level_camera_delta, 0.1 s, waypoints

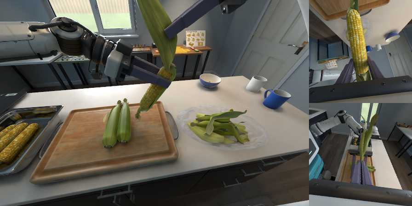R 39 40 313, -82 56 -8, -10 0 100, 2. L 32 168 313, 88 46 9, -8 -6 100, 46. Base. Head -12 41. Camera 453, 0 66 75, 100 0 0

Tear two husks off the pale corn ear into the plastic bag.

R505514495500507499498 L483509496498502521490 B500500500 E499500
